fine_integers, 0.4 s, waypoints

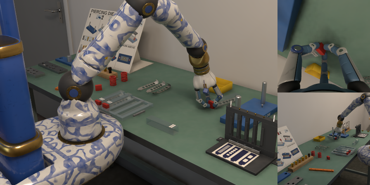R 561 -152 22, 26 -6 -96, -20 97 -12, 19, tips 0 -22 145, 7 4 147, -19 14 147. Base. Camera -534 -980 663, 61 69 -40, 74 -67 -4
56135,-15215,2163,-3116,28661,-1312,1922,0,-2163,14531,699,413,14693,-1871,1353,14730,0,0,0

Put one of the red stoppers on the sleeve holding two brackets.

56136,-15207,2139,-3093,28554,-1408,3456,0,-3163,14431,1299,713,14693,-2470,1653,14629,57,27,-1
